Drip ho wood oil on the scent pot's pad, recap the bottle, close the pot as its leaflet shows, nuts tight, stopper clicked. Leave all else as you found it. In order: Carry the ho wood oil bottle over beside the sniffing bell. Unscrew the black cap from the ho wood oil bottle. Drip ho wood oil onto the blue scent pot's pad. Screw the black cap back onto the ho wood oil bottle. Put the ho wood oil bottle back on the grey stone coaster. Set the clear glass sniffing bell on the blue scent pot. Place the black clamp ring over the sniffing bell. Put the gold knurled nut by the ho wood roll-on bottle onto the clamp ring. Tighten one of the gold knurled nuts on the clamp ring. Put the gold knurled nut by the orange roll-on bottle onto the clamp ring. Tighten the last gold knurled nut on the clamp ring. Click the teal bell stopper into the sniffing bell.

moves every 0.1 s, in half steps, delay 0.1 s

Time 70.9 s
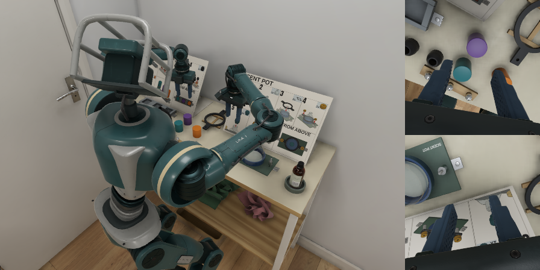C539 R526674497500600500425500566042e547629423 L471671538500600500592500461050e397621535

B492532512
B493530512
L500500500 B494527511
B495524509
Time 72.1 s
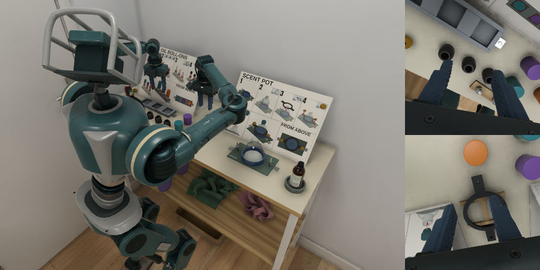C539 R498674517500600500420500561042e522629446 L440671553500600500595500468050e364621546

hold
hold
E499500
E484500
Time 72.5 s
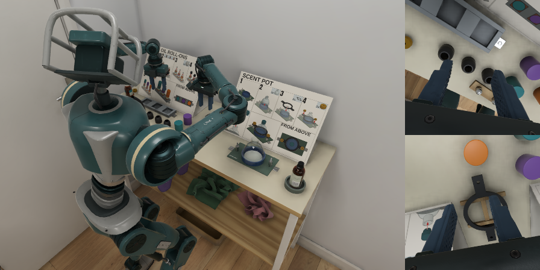C539 R498674517500600500420499561042e522629446 L440671553500600500595500468050e365621546

E456500
E428500
E415500
E424500
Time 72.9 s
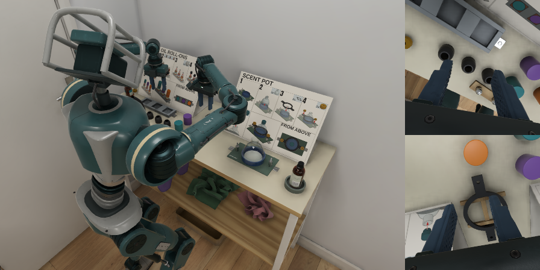C539 R498674517500600500420499561042e522629446 L440671553500600500595500468050e364621546

E452500
hold
hold
hold
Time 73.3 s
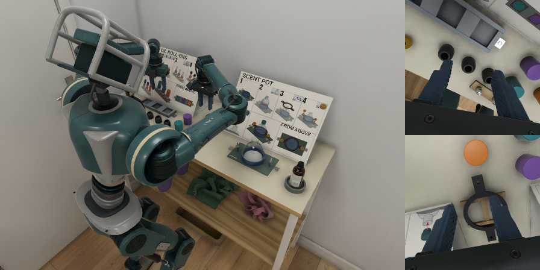C539 R498674517500600500420499561042e522629446 L440671553500600500595500468050e364621546

hold
hold
hold
R504558502
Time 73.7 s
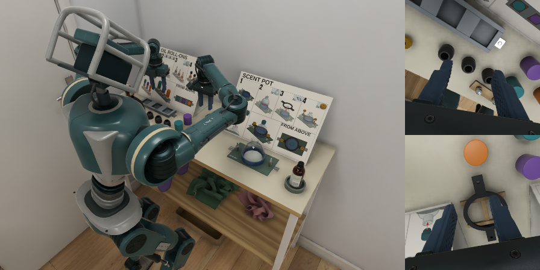C539 R498674517500600500420499561042e522629446 L440671553500600500595500468050e364621546

R506606506
R505578504500498500500
R501524502
R500502500500500500500
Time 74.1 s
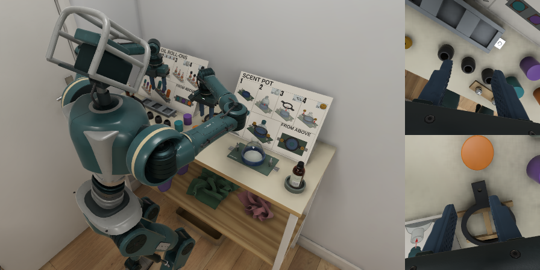C539 R499689518500600500420500560042e523637446 L440671554500600500595500468050e364621546

hold
hold
hold
hold
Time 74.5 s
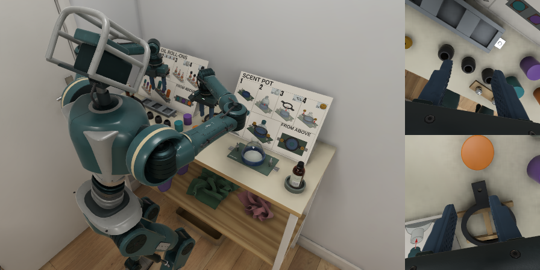C539 R499690518500600500420500560042e523637446 L440671553500600500595500468050e364621546

R499500498
R501500497
hold
hold
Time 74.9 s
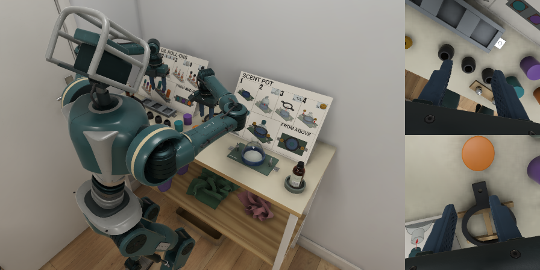C539 R499689517500600500420500560042e523637446 L440671553500600500595500468050e364621546

hold
R498506518500498500500
R496514534
R496532524
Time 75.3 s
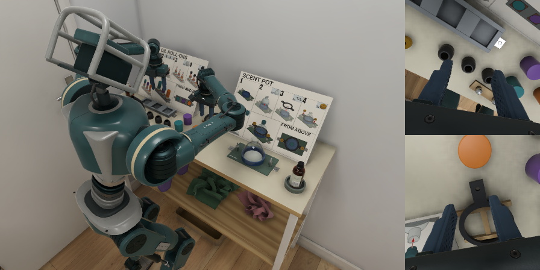C539 R499690520499600500420500559042e522637447 L440671553500600500595500468050e364621546

R500546507
R501548502
R500544500
R498540501
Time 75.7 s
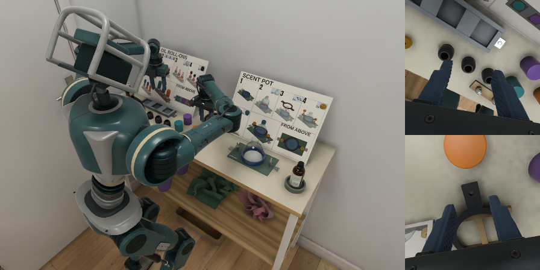C539 R499700522500600500420500559042e519641449 L440671553500600500595500468050e364621546

R500534500
R500528500
R500524500
R500516500
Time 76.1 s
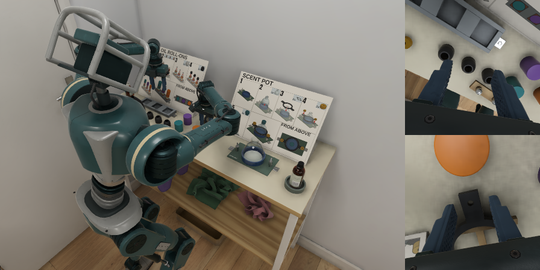C539 R499707522500600500420500559042e518645450 L440671553500600500595500468050e364621546

R500508500
R500504500
hold
R500502500500498500472
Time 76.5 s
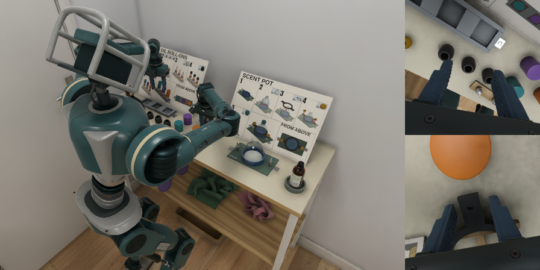C539 R499709522500600500420500559042e518646450 L440671553500600500595500468050e364621546

hold
hold
hold
hold
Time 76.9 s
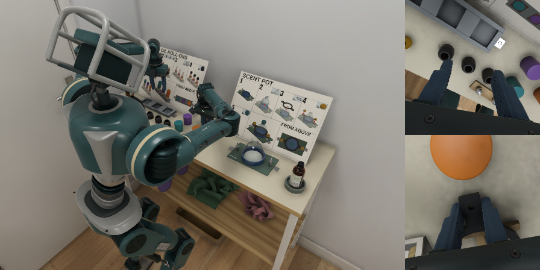C539 R499709522500600500419500559024e518647450 L440671553500600500595500468050e364621546

hold
hold
hold
R498458497
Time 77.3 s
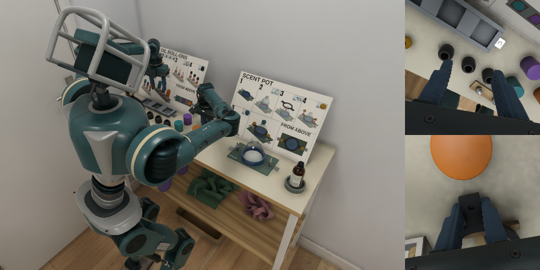C539 R499709522500600500419500559023e518647450 L440671553500600500595500468050e364621546

R494418487
R480408458
R469416427
R480420410
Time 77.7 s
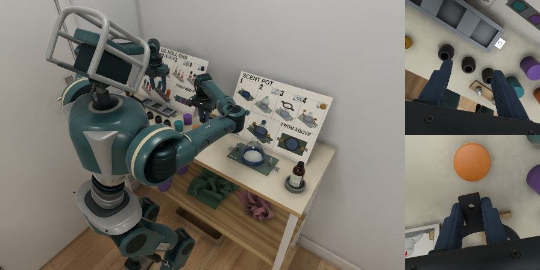C539 R496693516500600501419500559023e522640447 L440671553500600500595500468050e364621546

R499424403499506498500
R524432401497528499500
R546444406498554501500
R568458413498580501500
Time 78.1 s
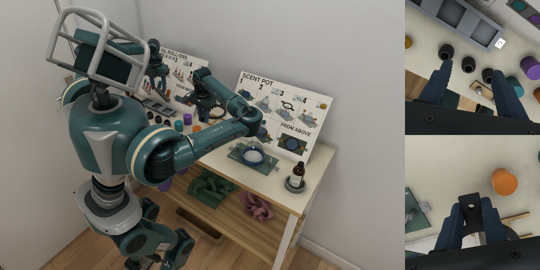C539 R497677495501600501428500570023e533632432 L440671553500600500595500468050e364621546

R584472424498598501500
R597488440500604500500
R603504453500604500500
R605526475500604500500
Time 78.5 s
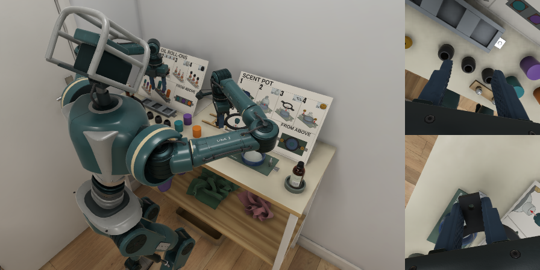C539 R516672479500600501495499600023e541630411 L440671553500600500595500468050e364621546

R597546495500598500500
R568568509499576498500
R539578516499550498500
R515550512502522499500
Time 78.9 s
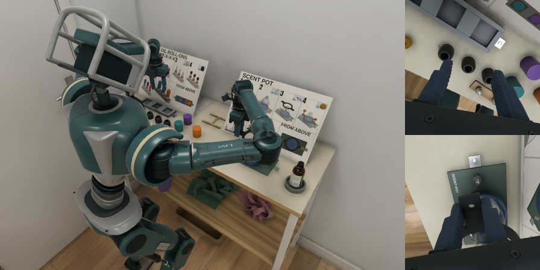C539 R534684478499600499557501582023e543634403 L440671553500600500595500468050e364621546

R503518505502506499500
hold
hold
R497516502500498500500
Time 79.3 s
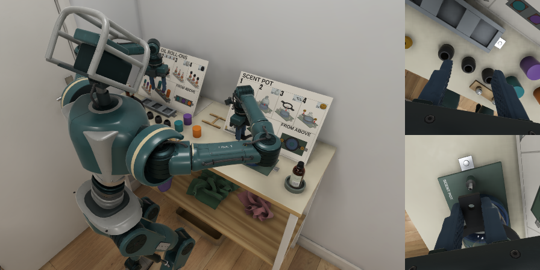C539 R536689479500600500562500578023e543637404 L440671553500600500595500468050e364621546

R493534504500496500500
R495536503
R498528501
R499520498
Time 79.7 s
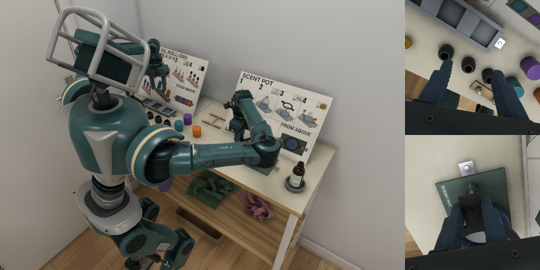C539 R535695480500600500561500580023e543640405 L440671553500600500595500468050e364621546

R500512500
R500506500
hold
hold
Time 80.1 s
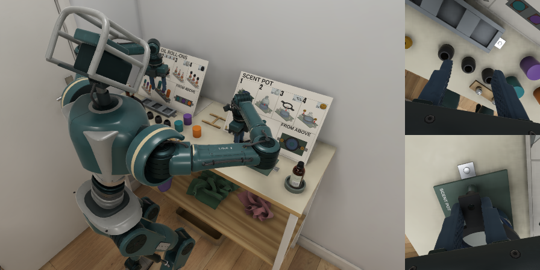C539 R535697480500600500561500580023e543641405 L440671553500600500595500468050e364621546

hold
R502500499
R502504499
R502508499500498500500e501496497
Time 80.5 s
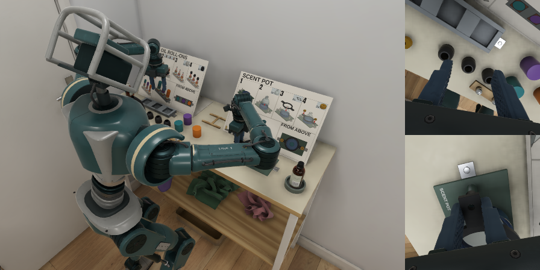C539 R535697479500600500561500580023e543641404 L440671553500600500595500468050e364621546

R502508499
R501504502500498500500
R500506500
R500506500
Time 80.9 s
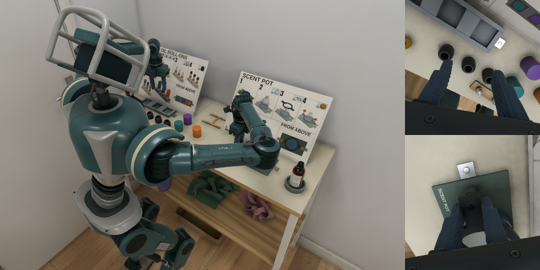C539 R535699479500600500560500580023e543641404 L440671553500600500595500468050e364621546

R500506500500502500500
hold
R500502500500502500500
R500504500500502500500
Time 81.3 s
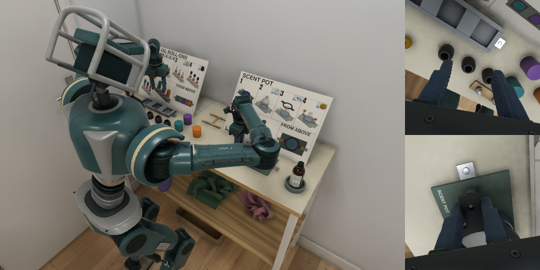C539 R535700479500600500560500580023e543641404 L440671553500600500595500468050e364621546

R500506500
R500506500500500500500
R500508500
R500510500
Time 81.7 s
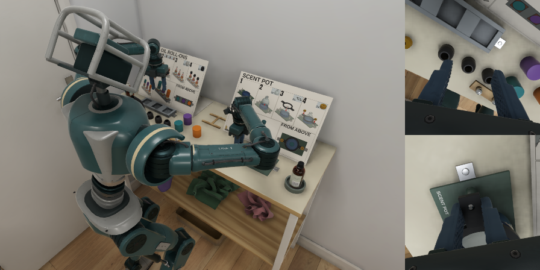C539 R535701479500600500561500579023e542642404 L440671553500600500595500468050e364621546

R500510500500498500500
R500506500
hold
hold
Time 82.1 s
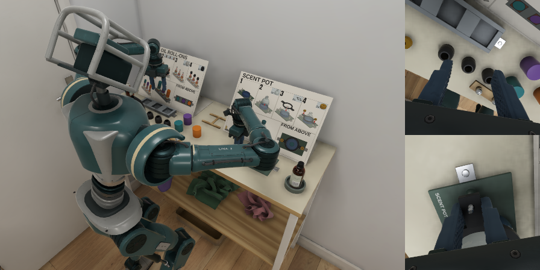C539 R535703479500600500560500580023e542643405 L440671553500600500595500468050e364621546

R500502500
R500506500
R500506500
R500504500500500500517
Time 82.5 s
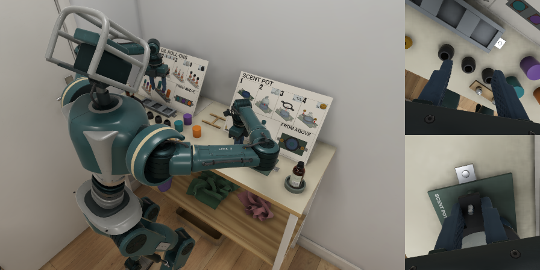C539 R535704479500600500560500580023e542643405 L440671553500600500595500468050e364621546

hold
hold
hold
R500492500 L496500505500492500496
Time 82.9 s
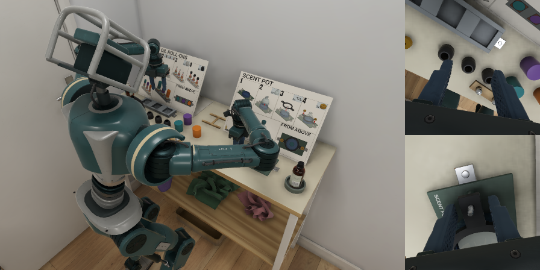C539 R535704479500600500560500580040e542643405 L440671553500600500595500468050e364621546

R500458500 L472500530500456500500
R502418499 L444502557498416501497
R511394491 L432502568498398501500
R525392479 L434502567499396503497
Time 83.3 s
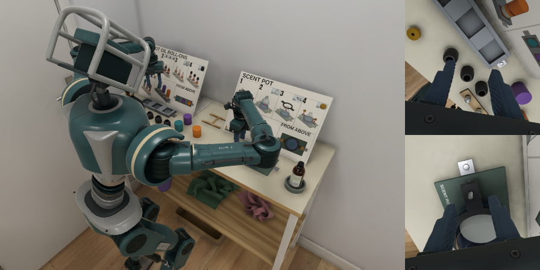C539 R535692479500600500560500580040e543639404 L432671562500600499599500511043e359623545

R547404462 L435504568499396503500e464502485
R566424448 L433504569501396502496
R575452439 L433502570501396502500
R571476444 L435506568499396503500
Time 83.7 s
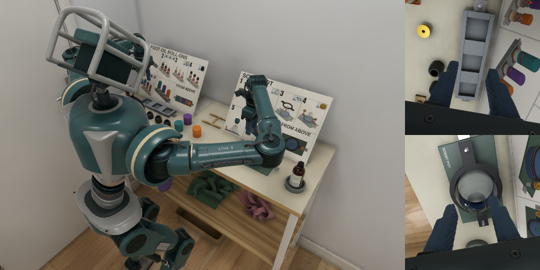C539 R545673471500600501560500580040e544631397 L419672576500600500568500573036e351624542

R545492466 L435508568499396503500
L435508568501396502500
R502500499 L433508570501396502500
L435508568500396500500e508494505
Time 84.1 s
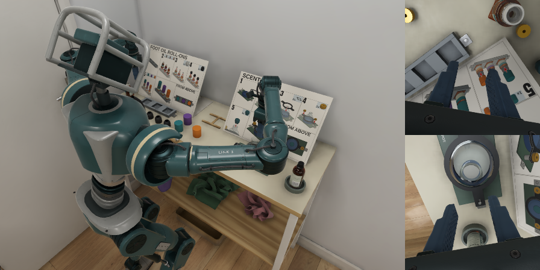C539 R555670463500600501560500580040e543630390 L403673594500600500484500599036e348627541

Re500496500 L435512568500396500500
L439510563501404502500
R498500501 L463508538501442502500
L489504512501480502500
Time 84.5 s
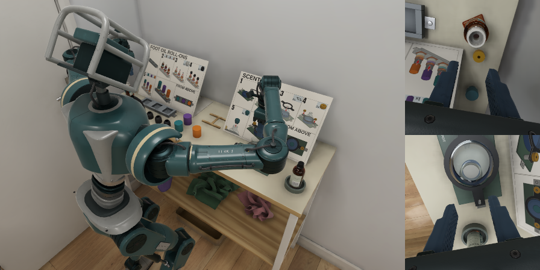C539 R555670463500600500560500580040e543630390 L390675608500600500422500562036e351625542

hold
L502498499500502500500
hold
hold
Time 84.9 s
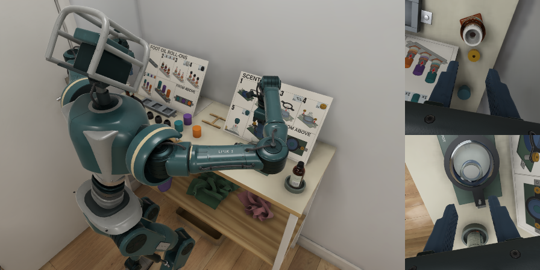C539 R555670463500600500560500580040e543630390 L389675608500600500419500559036e352625543

hold
hold
L502500499
hold
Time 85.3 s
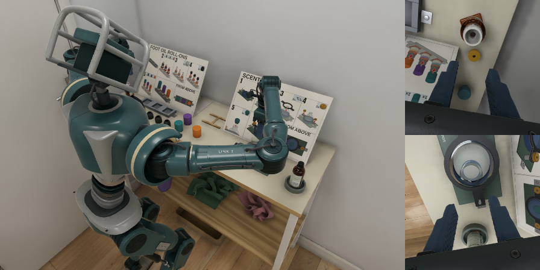C539 R555670463500600500560500580040e543630390 L390675608500600500420500560036e352625543

L502500499
hold
hold
hold
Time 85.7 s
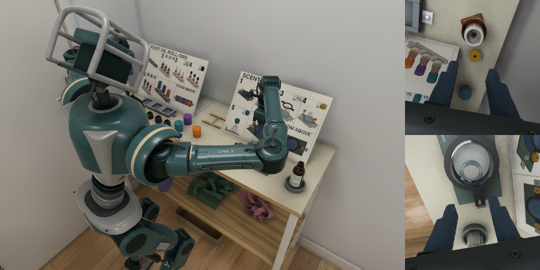C539 R555670463500600500560500580040e543630390 L390675608500600500420500560036e352625543

L503534515500522500500
L505566530500544500500
L507572533501548502500
L506562527503540501500
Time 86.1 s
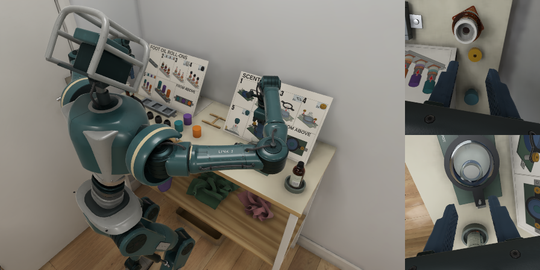C539 R555670463500600500560500580040e543630390 L391685612500600499434501575036e355627544

L503550515502526499500
L502540506
L501530502500504500500
L501520502
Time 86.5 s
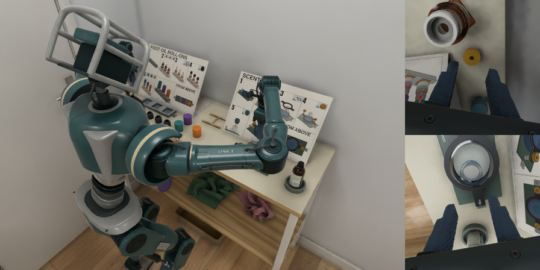C539 R555670463500600500560500580040e543630390 L392695615500600500447501585036e361631546

hold
L500502500
hold
hold
